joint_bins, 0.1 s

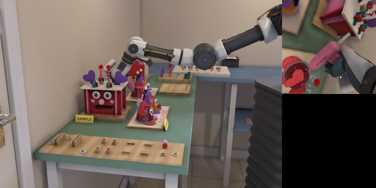R joints 57 19 45 8 -73 -68, 643 -487 80, 4 -63 -78, 72 56 -42, 0, tips 17 35 118, 19 32 90, 5 32 90, -9 25 74, -21 34 78. Torso joints 360. Base. Camera 757 947 434, -14 -95 -27, -99 15 0

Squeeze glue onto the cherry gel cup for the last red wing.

128 128 131 128 126 128 0 128 128 128 128 128 128 128 128 128 128 128 128 128 128 128 128 128 128 128
